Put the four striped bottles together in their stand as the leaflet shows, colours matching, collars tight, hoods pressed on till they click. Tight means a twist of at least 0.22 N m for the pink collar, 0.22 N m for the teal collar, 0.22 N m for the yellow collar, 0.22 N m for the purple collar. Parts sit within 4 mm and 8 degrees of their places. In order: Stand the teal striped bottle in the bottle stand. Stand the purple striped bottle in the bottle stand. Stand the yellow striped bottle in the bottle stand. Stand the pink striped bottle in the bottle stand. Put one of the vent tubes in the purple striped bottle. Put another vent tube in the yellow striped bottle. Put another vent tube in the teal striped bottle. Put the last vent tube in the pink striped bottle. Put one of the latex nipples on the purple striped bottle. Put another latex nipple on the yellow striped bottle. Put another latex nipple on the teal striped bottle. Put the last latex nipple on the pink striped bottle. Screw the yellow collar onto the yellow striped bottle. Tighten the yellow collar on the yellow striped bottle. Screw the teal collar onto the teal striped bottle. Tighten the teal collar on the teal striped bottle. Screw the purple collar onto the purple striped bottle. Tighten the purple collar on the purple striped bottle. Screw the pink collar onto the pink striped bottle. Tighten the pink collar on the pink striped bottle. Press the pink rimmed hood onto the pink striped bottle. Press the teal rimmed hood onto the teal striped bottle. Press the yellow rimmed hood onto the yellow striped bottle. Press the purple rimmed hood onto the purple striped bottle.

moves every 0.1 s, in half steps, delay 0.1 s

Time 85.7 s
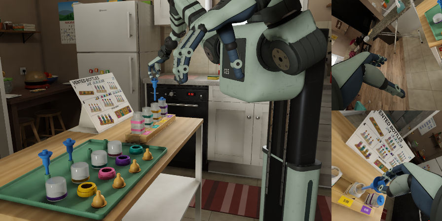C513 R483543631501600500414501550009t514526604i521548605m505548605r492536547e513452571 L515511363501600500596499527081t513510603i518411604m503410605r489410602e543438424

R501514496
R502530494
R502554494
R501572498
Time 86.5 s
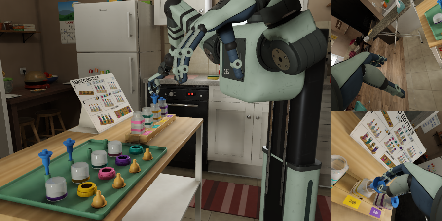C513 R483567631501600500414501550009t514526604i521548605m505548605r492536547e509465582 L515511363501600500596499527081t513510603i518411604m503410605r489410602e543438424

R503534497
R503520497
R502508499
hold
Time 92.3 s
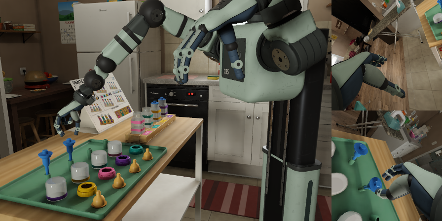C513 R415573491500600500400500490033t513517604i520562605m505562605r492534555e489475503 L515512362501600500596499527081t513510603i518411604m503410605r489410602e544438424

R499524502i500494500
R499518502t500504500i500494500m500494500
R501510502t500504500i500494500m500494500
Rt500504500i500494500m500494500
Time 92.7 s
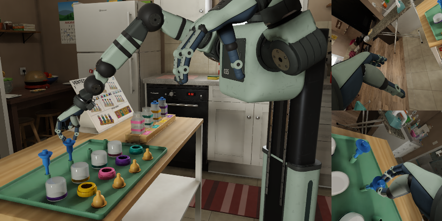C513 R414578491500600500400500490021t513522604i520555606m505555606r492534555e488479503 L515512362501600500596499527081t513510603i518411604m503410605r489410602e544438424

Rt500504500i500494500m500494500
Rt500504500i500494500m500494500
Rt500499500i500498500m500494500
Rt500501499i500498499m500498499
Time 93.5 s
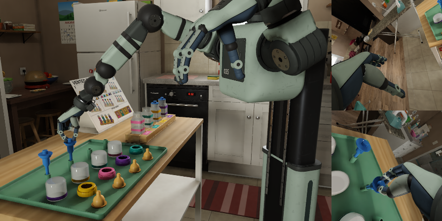C513 R415576492500600500400500490010t513525604i520549606m506548605r492534554e488477503 L515512362501600500596499527081t513510603i518411604m503410605r489410602e544438424

R502422501m499496498e524454497
R505406506m499495498r500500498
R515404526500502500500r500500498
R528416551500504500500i498493498r500500498
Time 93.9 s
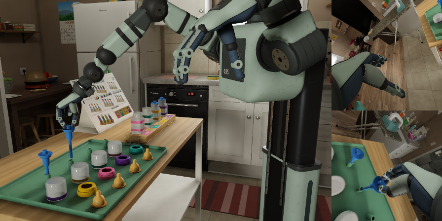C513 R415561492500600500400500490010t513526604i520549606m505547605r492534552e495465504 L515512362501600500596499527081t513510603i518411604m503410605r489410602e544438425

R540442575500506500500t501511497r500500498
R549468592499508498500t501512496m500495497r500500498
R553482600499510498500i499492497r500501498
R553486600500510500500
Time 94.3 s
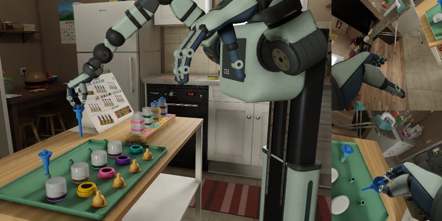C513 R424550509500600500400500495009t513526604i520549606m505547605r492534549e501453512 L515512362501600500596499527081t513510603i518411604m503410605r489410602e544438424

R554486598500510500500r500501499
R556486599500510500500t502513496r500501499
R556486599500512500500
R556486599500512500500
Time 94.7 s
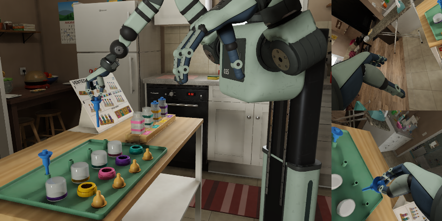C513 R435547530500600500400500503009t512526604i521548606m505547605r492535548e506446522 L515512362501600500596499527081t513510603i518411604m503410605r489410602e544438424

R555486601500512500500
R555488601501512498500
R556488599501512498500
R554486598500512500500
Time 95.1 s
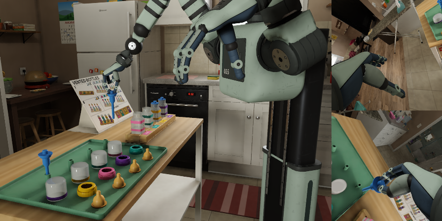C513 R446545551500600500401500512009t512526604i521548606m505547605r492536547e511441534 L515511363501600500596499527081t513510603i518411604m503410605r489410602e544438424

R554486598500510500500
R556490599500510500500e518494543
R557492599500510500500e499504523
R556492599500512500500e484510512
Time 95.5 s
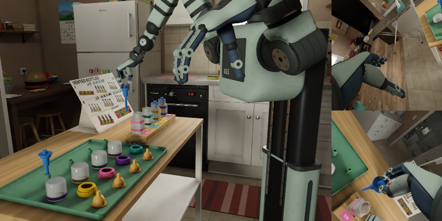C513 R457542572500600500402500520009t512526604i521548606m505547605r492536547e515439544 L515511363500600500596499527081t513510603i518411604m503410605r489410602e544438424

R554494598501510498500e482514524
R552500596501510498500e483518536
R550504589500508500500e492518546
R545504579502508501500e493518544
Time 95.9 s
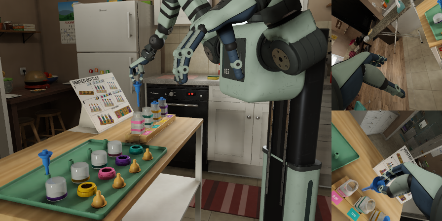C513 R468542595500600500404500528009t512526604i521548606m505547605r492536547e512443552 L515512363501600500596499527081t513510603i518411604m503410605r489410602e544438424

R538506562e489520534
R528506544500504500500e491518529
R516504524e497510518
R506498508
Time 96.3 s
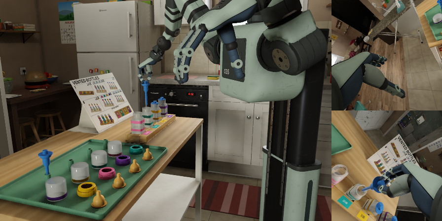C513 R474543605500600500405500531009t512526604i521548606m505547605r492536547e511446558 L515511363501600500596499527081t513510603i518411604m503410605r489410602e544438424

hold
Rt503513496i497492496m500496498
hold
hold
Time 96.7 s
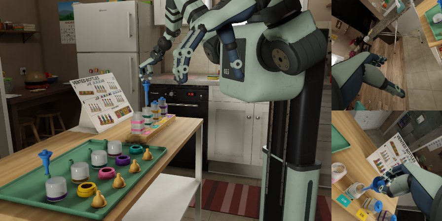C513 R474543606500600500405500531009t513526604i520548605m505547605r492536547e511446558 L515511363501600500596499527081t513510603i518411604m503410605r489410602e544438424

R503498497
hold
R501496496
hold
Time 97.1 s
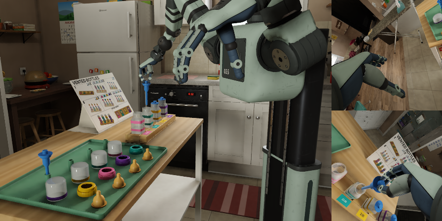C513 R474543605500600500405500531010t514526604i519549605m505547605r492536547e511446558 L515511363501600500596499527081t513510603i518411604m503410605r489410602e544438424

R502498499
hold
R502508501t500513496i499491498m500496499
R500520500
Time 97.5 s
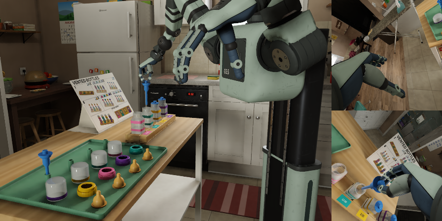C513 R474543605500600500405500531010t514526604i519549605m505547605r492536547e511446558 L515511363501600500596499527081t513510603i518411604m503410605r489410602e544438424

R500542500
R502566501
R502582501
R502586501
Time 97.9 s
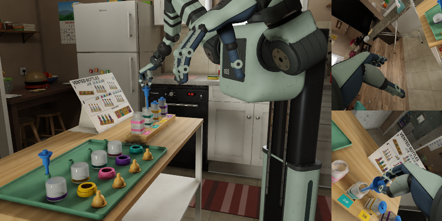C513 R474554605500600500405500531009t512526604i520548606m506547606r492536547e506453565 L515511363501600500596499527081t513510603i518411604m503410605r489410602e544438424

R502578501
R504564499
R505546497
R502528499
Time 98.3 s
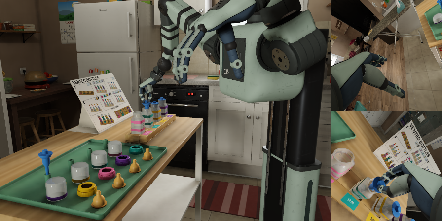C513 R474570605500600500405501531009t512526604i520548606m506547606r492536547e503462573 L515511363501600500596499527081t513510603i518411604m503410605r489410602e544438424

R502514499
hold
R502500499
R502500499
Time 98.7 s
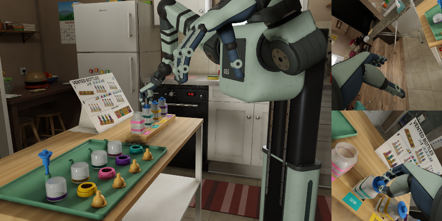C513 R474573605500600500405500531009t512526604i520548606m506547606r492536547e503464574 L515511363501600500596499527081t513510603i518411604m503410605r489410602e544438424

hold
Rt501507499i499496499m500498499
Rt500501500i500500501m500499500
Rt500499500i500501500m500501500
Rm500501500
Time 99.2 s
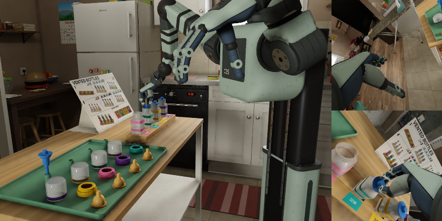C513 R474573605500600500405500531012t512524605i521549607m506548606r492536547e503464574 L515511363501600500596499527081t513510603i518411604m503410605r489410602e543438424

Rt500500499i500501499m500501499
Rt500499500i500502500m500502500
Rt500496500i500506500m500506500
Rt500491500i500513499m500512500r500499504
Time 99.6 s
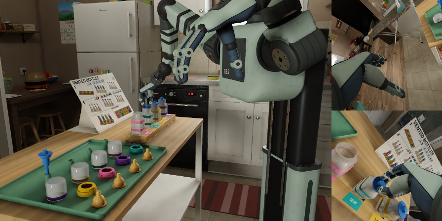C513 R474573605500600500405500531016t512523604i520551606m506551606r492536547e503464574 L515511363501600500596499527081t513510603i518411604m503410605r489410602e544438424

R502486499t501490500i500517498m500512500
R501464496t501494500i499514498r500499505
R489456476500498500500t500499500i499503500r500499504
R474468442500494500500t500502500i500497501r500499504
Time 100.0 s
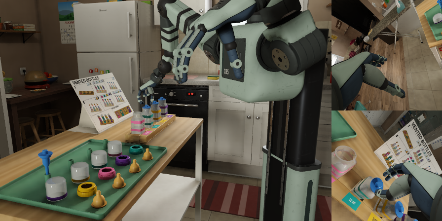C513 R472567602500600500405500530037t513515604i520566605m506563606r492534553e503460570 L515511363501600500596499527081t513510603i518411604m503410605r489410602e544438424

R459484414500492500500
R453496402500490500500
R451502399500488500500
R451504399500488500500
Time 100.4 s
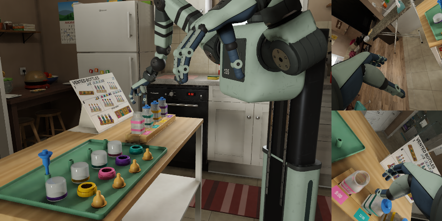C513 R463566584501600500403501523034t513516604i520563605m506563606r492534555e498456556 L515512363501600500596499527081t513510603i518411604m503410605r489410602e543438424

R453504400500488500500
R454502398499488502500
R453502400499488502500
R451504399500486500500
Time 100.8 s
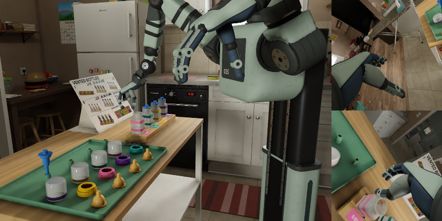C513 R453567562500600500401500515034t513516604i520562605m506563606r492534555e494456540 L515511363501600500596499527081t513510603i518411604m503410605r489410602e544438425

R451504399500486500500
R451504399500486500500e492514418
R451502401500486500500e497516422
R453504402500486500500
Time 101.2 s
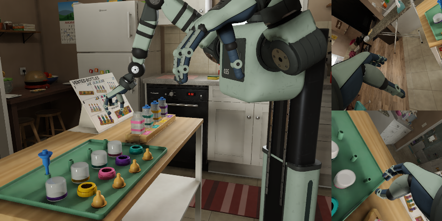C513 R441569538501600500400501503034t513516604i520562605m506563606r492534555e492459523 L515512363501600500596499527081t513510603i518411604m503410605r489410602e544438424

R453502400499486502500
R453502400499486502500
R451504401500486500500
R451504401500486500500
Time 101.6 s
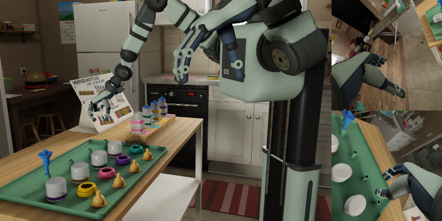C513 R431570516501600500400501493034t513516604i520562605m506563606r492534555e493463511 L515511362501600500596499527081t513510603i518411604m503410605r489410602e544438425

R453504402499486502500
R455504402499486502500e489528480
R452504404500488500500e488532486
R450504403500488500500e487540481
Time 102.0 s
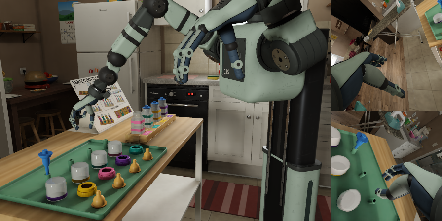C513 R421571495501600500401501483034t513516604i520562605m506563606r492534555e492469505 L515512362501600500596499527081t513510603i518411604m503410605r489410602e544438424

R453506402500486500500e483546486
R453504402499488502500e481552488
R455504409499490502500
R461504417499490502500
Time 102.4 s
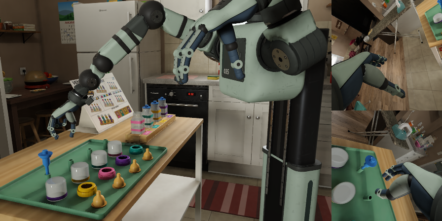C513 R412572476501600500403501476034t513516604i520562605m506563606r492534555e488479501 L515512362501600500596499527081t513510603i518411604m503410605r489410602e544438424

R469502432499492502500
R475500446499494502500
R483500466
R494500486500498500500
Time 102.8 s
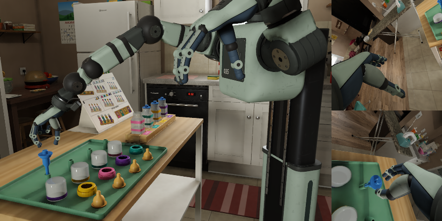C513 R406573464500600500404500472034t513516604i520562605m506563606r492534555e487490498 L515512362501600500596499527081t513510603i518411604m503410605r489410602e544438424

hold
hold
hold
hold
hold
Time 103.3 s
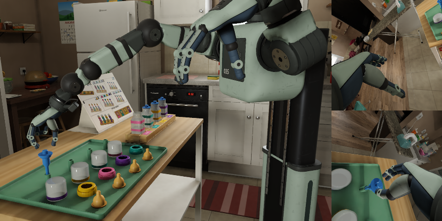C513 R405573463500600500404500471034t513516604i520562605m506563606r492534555e487490498 L515512362500600500596499527081t513510603i518411604m503410605r489410602e544438424

R502498507
hold
hold
hold
R501510504t500503500i500497500m500496499
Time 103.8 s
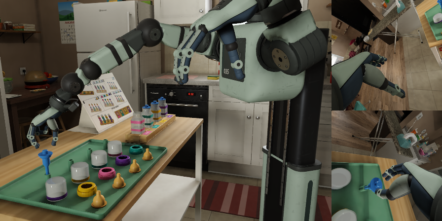C513 R405573464500600500404500471034t513516604i520562605m506563606r492534555e487490499 L515512362501600500596499527081t513510603i518411604m503410605r489410602e544438424

R499522504t500504500i500495500m500494499
R501526504t500504500
R501518502t500504500i500495500m500495500
R501510502t500504500i500495500m500496500
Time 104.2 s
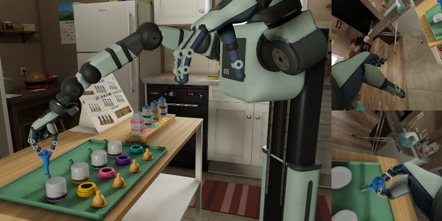C513 R405577464501600500404501471025t513520604i520558605m506557605r492534555e486494499 L515512362501600500596499527081t513510603i518411604m503410605r489410602e544438424

Rt500504500i500495500m500496500
R503498503t500504500i500495500m500496500
Rt500504500i500495500m500496500
Rt500504500i500495500m500496500
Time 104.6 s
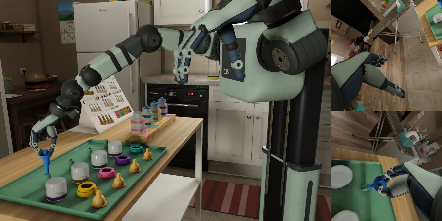C513 R405578464500600500404500471014t513525605i520551605m506552605r492534555e486495499 L515512362500600500596499527081t513510603i518411604m503410605r489410602e544438424

Rt500504500i500495500m500495500
Rt500502499i499499499m500499499
Rt500508498i499497499m499498499r500500499
Rt501513496i499496498m499496498r500500497
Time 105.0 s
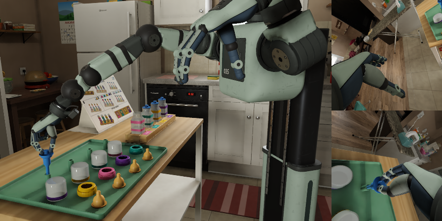C513 R405578464500600500404500471012t513525605i520549605m506550605r492534555e486495499 L515512362501600500596499527081t513510603i518411604m503410605r489410602e544438424

R503494503t501513496i499494498
R501474502t501513496i499493498m500494498
R501448502m500493497r500500498
R503420503r500500498
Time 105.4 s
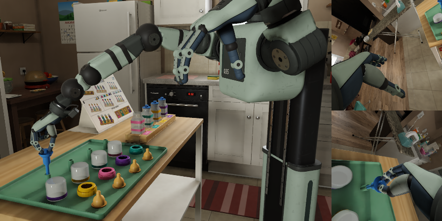C513 R405575464500600500404500471010t513527604i520549605m505550605r492534552e486491499 L515512362501600500596499527081t513510603i518411604m503410605r489410602e544438424

R506404506r500500498
R516404528500502500500
R530416553500506500500r500500498
R543444578500508500500
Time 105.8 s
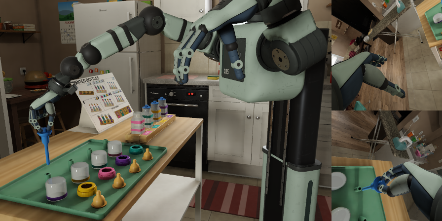C513 R408554469500600500404500473010t513527604i520549606m505550605r492534550e491473501 L515512362501600500596499527081t513510603i518411604m503410605r489410602e544438424

R551470593498508499500
R554486602498510499500r500501499
R554490602500510500500
R555492601501512498500
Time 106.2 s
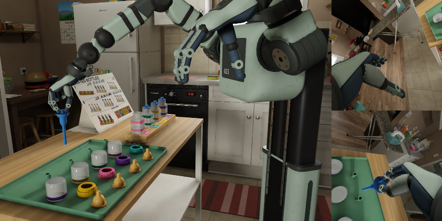C513 R418550490499600500402499479010t513527604i520549606m505550605r492534548e498458509 L515512363501600500596499527081t513510603i518411604m503410605r489410602e544438424

R555490601501512498500r500501499
R555490601501512498500
R555490601500512500500
R555490601500512500500e521470540
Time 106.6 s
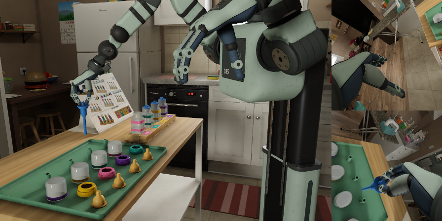C513 R428548508500600500401500487010t513527604i520549606m505550605r492535547e503449518 L515512362501600500596499527081t513510603i518411604m503410605r489410602e544438424

R555492601500512500500e521474542
R555492601501512498500e521476548
R555490601501512498500e522478553
R555490601500512500500e525480556
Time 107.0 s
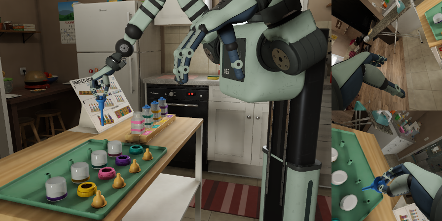C513 R439546530500600500400500496010t513527604i520549606m505550605r492535547e508443528 L515512363501600500596499527081t513510603i518411604m503410605r489410602e544438424

R556490599500512500500e525482560
R557490599500510500500e527484561
R557492599500510500500e529488557
R556492599501512498500e518494537
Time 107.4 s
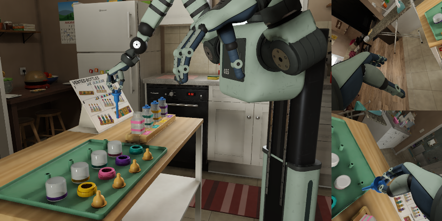C513 R451544551499600500400499504010t513527604i521549606m505550605r492535547e515439541 L515511363501600500596499527081t513510603i518411604m503410605r489410602e544438424

R554492596501510498500e504500516
R548492588500508500500e492504506
R543496578500508500500e487510509
R535498563500506500500e484510510
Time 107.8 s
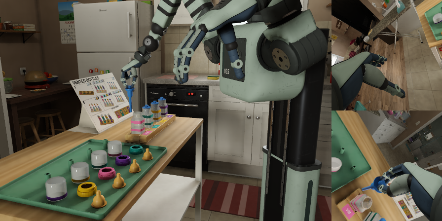C513 R461543571500600500401500511010t513527604i521549606m505550605r492535547e515439544 L515511363501600500596499527081t513510603i518411604m503410605r489410602e543438424

R529502549500504500500e483512509
R517500526
R508500509
R502498501
